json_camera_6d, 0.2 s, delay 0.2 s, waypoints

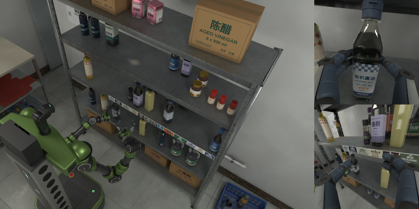R -227 132 1832, 3 -68 73, 100 8 3, 72, tips 0 -46 145, 12 44 146, -12 44 146. L -376 34 2218, 52 -61 60, 85 44 -29, 51, tips 0 35 145, 12 -33 146, -12 -33 146. Base. Camera 2442, 8 -67 -74
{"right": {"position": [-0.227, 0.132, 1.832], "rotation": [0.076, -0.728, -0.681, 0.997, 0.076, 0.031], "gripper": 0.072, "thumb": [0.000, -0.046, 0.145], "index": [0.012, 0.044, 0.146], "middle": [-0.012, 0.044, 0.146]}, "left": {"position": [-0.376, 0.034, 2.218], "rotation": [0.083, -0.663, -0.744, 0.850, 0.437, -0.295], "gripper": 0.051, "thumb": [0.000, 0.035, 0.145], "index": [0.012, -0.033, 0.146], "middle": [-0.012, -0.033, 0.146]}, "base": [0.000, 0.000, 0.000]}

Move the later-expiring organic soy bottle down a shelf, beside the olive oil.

{"right": {"position": [-0.228, 0.132, 1.832], "rotation": [0.076, -0.728, -0.681, 0.997, 0.075, 0.030], "gripper": 0.073, "thumb": [0.000, -0.046, 0.145], "index": [0.012, 0.044, 0.146], "middle": [-0.012, 0.044, 0.146]}, "left": {"position": [-0.371, 0.036, 2.237], "rotation": [0.083, -0.664, -0.743, 0.850, 0.437, -0.295], "gripper": 0.036, "thumb": [0.000, 0.007, 0.138], "index": [0.012, -0.010, 0.140], "middle": [-0.012, -0.009, 0.140]}, "base": [0.000, 0.001, 0.000]}
